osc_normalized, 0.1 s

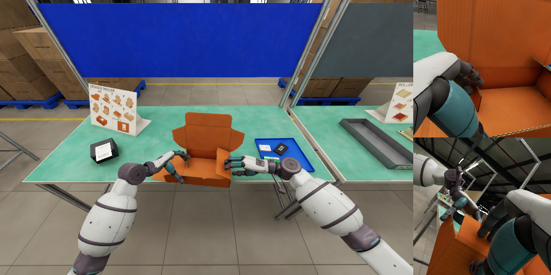R 541 -125 92, 20 70 -68, 12 68 73, 44, tips 21 25 154, 29 88 154, 6 91 155. L 571 118 66, 1 -67 -74, -99 9 -10, 114, tips 22 15 151, 34 -122 153, 4 -117 154. Base. Head 0 45. Camera 169 -1 691, 71 0 -71, 0 -100 0

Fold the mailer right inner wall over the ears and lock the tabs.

[0.002, 0.030, -0.029, -0.165, 0.025, 0.004, 0.23, 0.000, 0.000, 0.000, 0.002, 0.007, 0.001, 0.000, 0.000, 0.000, 0.000, 0.000, 0.000, 0.000, 0.000, 0.000, -0.67, 0.000, 0.000, 0.000, 0.000, 0.000, 0.000, 0.000, 0.000, 0.000, 0.000, 0.000, 0.000, 0.000, 0.000]
